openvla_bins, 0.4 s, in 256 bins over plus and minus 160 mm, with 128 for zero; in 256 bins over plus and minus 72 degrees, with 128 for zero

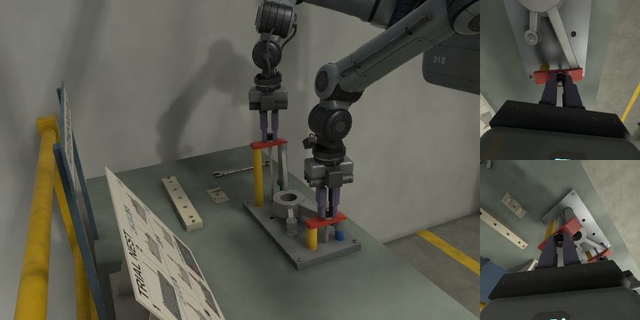R 78 -68 1050, 6 91 40, 99 0 -15, 16. L 197 112 904, 6 91 40, 99 -11 10, 16. Camera 587, -6 -91 -40

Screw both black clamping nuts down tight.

128 128 129 131 164 144 0 128 128 128 131 165 144 0
